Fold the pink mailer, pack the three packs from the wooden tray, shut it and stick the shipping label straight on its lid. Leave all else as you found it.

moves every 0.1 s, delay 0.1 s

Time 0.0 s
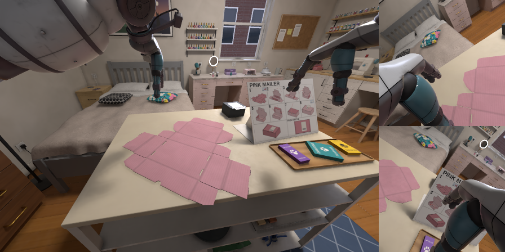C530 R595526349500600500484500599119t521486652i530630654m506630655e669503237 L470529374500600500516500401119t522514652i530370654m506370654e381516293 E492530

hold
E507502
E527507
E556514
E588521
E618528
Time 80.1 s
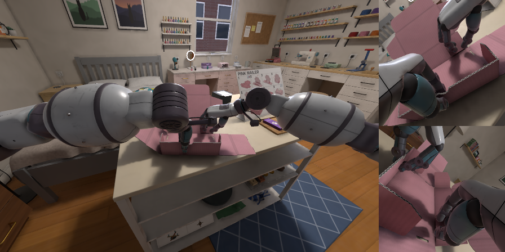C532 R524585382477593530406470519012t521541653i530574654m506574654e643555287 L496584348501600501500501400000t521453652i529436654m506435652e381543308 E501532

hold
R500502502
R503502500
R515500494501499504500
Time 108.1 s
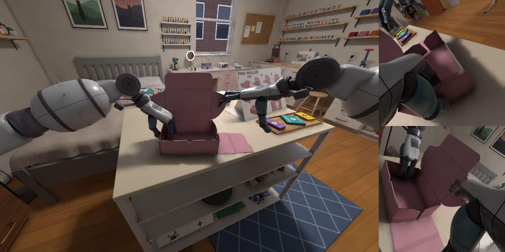C532 R552562365485598515428479566119t521455629i530660631m506660631e660540264 L470587367499600500400499496003t522452651i529429652m506428652e365552295 E501532

hold
Rt500501501 L499516502
Rt520513510i501503499m500502501
Rt559548514i503507497m500507502
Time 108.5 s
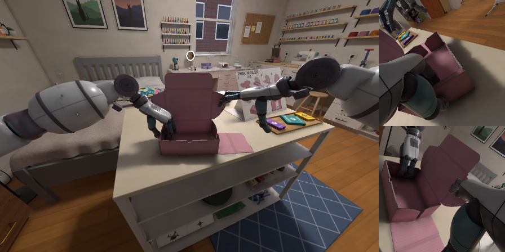C532 R552562365485598515428479566119t521455630i530660631m506660631e660540264 L470587367501600500400501497003t522452651i529429652m506428652e364553294 E501532

Rt581589498i506514492m500521498
Rt563621470i506514491m500526493
Rt507625451i504509493m500521491
Rt473590458i502504496m500507497
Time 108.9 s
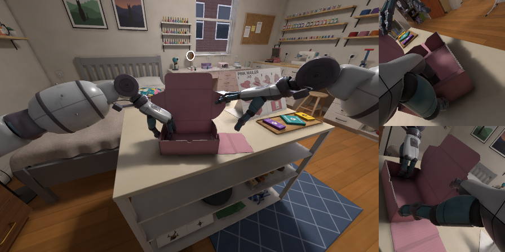C532 R552562365485598515428479566102t611559622i537676621m506686627e660540264 L470587367501600500400501497003t522452651i529429652m506428652e364553294 E501532

Rt467546479i500500499m500498503
Rt484510499i496487513m500487513
Rt491486513i489452534m499440529
Rt485467518i489413537m500387506
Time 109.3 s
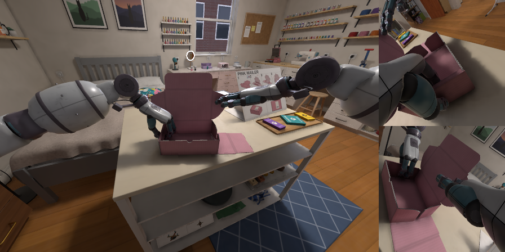C532 R552562365485598515428479566032t580624594i535670627m506682633e660540264 L470587367501600500400501497003t522452651i529429652m506428652e364553294 E501532

Rt471452512i493402521m502386464
Rt459446496i499427502m503427444
Rt469463491i501464495
Rt480478492i501487497m501495487
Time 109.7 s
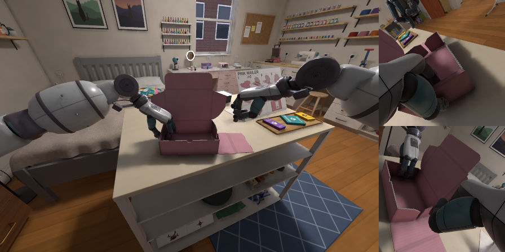C532 R552562365485598515428479566000t545570607i525566656m508557605e660540264 L470587367501600500400501497003t522452651i529429652m506428652e364553294 E501532

Rt491496495i501494498m501498492
R496502501500501501500t497498497i501495498m500500494
R479502496503505503500t498499498m500500495
R461502489506510505500t498498498i499502501e499497502
